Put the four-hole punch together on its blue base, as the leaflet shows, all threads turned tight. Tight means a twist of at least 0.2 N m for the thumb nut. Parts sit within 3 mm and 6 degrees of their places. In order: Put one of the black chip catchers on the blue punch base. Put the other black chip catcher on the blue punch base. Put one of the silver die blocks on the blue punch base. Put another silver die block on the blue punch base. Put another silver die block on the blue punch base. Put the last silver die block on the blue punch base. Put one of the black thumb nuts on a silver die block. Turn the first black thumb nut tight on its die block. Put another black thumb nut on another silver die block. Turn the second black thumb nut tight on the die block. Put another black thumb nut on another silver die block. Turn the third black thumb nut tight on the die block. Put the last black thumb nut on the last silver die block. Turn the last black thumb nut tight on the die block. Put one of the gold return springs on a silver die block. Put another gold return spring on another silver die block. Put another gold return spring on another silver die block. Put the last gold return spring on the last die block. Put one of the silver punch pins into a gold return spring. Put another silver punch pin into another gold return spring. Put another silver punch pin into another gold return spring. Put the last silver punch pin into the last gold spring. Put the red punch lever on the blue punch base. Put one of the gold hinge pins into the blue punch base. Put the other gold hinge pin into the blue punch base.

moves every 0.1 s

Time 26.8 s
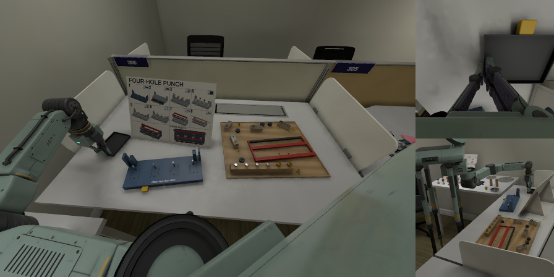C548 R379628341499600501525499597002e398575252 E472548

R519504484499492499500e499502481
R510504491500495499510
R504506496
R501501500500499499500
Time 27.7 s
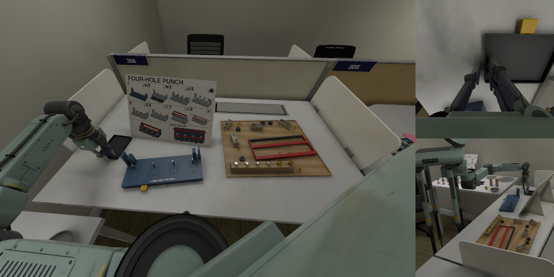C548 R384628336500600500517500599016e397574247 E472548

R497475502500500500518
R489465511
R481468521
R472473531
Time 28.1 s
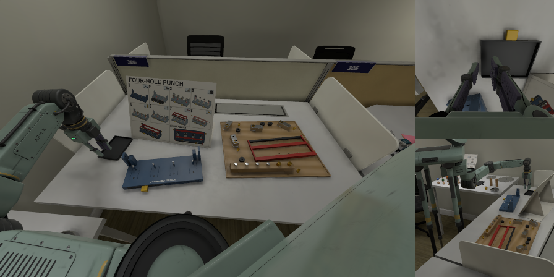C548 R380618341500600501517499599029e398569253 E472548

R468482534
R469494533e512492545
R474503528
R483509518
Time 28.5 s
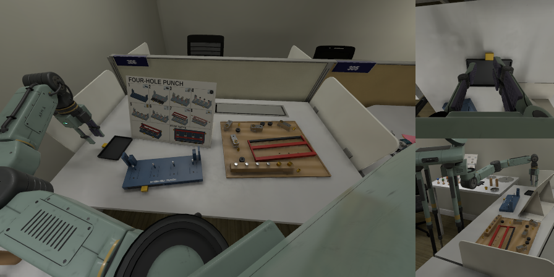C548 R369614354501600500517500599034e403566271 E472548

R491513509
R497510503
R499505501
hold
